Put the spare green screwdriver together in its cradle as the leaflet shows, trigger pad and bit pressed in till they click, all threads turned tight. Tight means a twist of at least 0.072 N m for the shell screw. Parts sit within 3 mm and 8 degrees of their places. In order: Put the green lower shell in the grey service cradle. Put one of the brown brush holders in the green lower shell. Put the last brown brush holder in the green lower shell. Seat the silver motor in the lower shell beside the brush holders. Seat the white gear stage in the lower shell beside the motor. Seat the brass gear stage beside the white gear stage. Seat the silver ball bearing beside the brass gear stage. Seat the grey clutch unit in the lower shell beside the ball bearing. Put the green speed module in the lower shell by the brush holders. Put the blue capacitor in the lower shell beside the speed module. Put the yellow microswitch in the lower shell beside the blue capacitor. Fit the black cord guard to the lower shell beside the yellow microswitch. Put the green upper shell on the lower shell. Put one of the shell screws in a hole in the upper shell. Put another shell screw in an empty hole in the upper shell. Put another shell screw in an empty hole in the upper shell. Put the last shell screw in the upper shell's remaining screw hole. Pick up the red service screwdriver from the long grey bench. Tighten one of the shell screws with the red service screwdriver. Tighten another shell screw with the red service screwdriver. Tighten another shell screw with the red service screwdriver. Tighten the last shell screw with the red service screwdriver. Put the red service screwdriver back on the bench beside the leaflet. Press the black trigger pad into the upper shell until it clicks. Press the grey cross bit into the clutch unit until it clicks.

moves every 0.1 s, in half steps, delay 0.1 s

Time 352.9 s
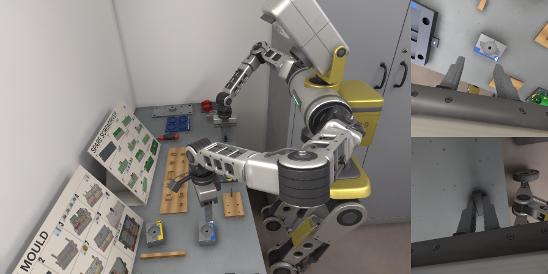C531 R513687550500600500600500501013e561589583 L492653395500600500475500597050e539579344

R500482500
R500460500499500502500e530500511
R500442500e542510514
R498436499500496500500e540514513
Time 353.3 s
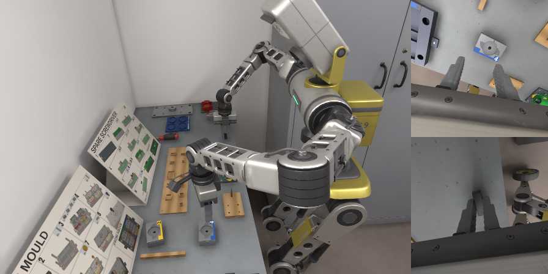C531 R513681550499600500600501501013e564589584 L492653395500600500475500597050e539579344

R499440488501478498500e525512509
R500452476501460498500e505510502
R500474465500448500500e492510499
R500490461500440500500
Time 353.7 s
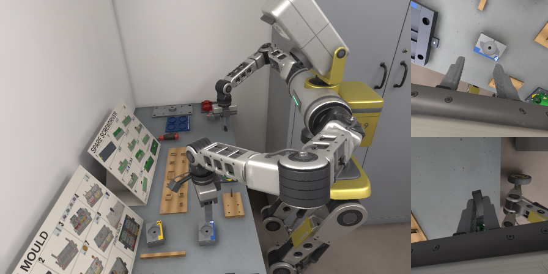C531 R513670546500600500598500521013e569592586 L492653395500600500475500597050e539580344

R498498460500438500500
R498500460500438500500
R501502459498438499500
R501502459498438499500
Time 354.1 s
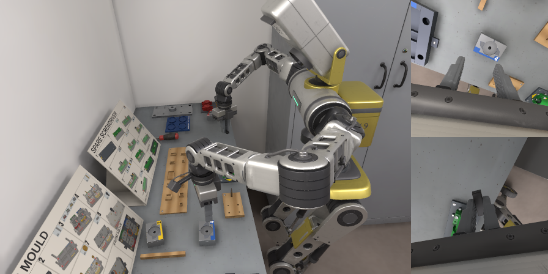C531 R513669538500600500578500563013e564592585 L492653395500600500475500597050e539580344

R498502460500438500500
R498500460500438500500
R500500461500438500500e464486482
R500500461500438500500
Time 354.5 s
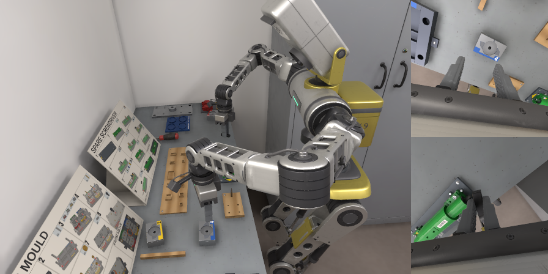C531 R513669529500600500541500591013e557591582 L492653395500600500475500597050e539580344

R498500460499438502500
R500502461500438500500
R500500461500438500500
R500500461500438500500
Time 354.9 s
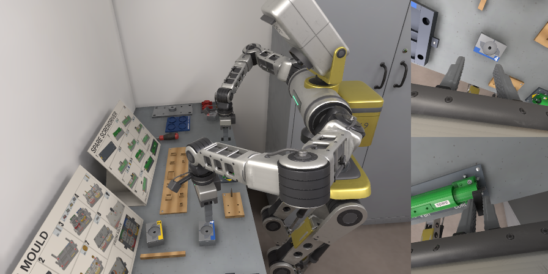C531 R513670521500600500496500600013e550589578 L492653395500600500475500597050e539580344

R501502459500436500500e464492473
R498502460500436500500
R498500460498438499500
R500500461498438499500
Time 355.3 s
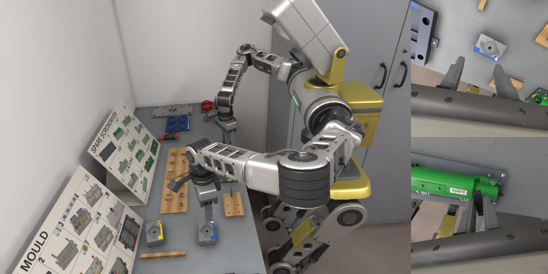C531 R512670512500600500451500587013e542588573 L492653395500600500475500597050e539580344

R500500461500438500500
R498500460500438500500e469492471
R498500460500438500500e470492469
R498500460499438502500e471494467
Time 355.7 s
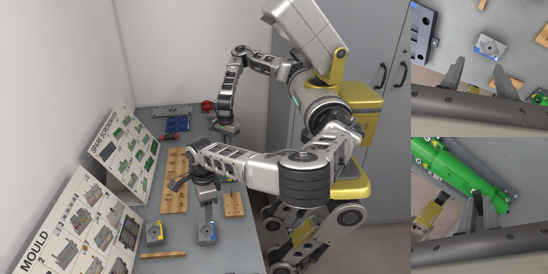C531 R512670503500600500417500556013e536587567 L492653395500600500475500597050e539580344

R500500461499438502500
R500500461500440500500
R500502465500444500500
R500500470500454500500
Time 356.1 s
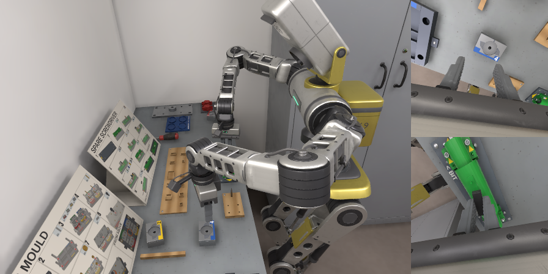C531 R512670495500600500401500514013e529587560 L492653395500600500475500597050e539580344

R499500482500474500500
R499500493500490500500
R500500500
hold
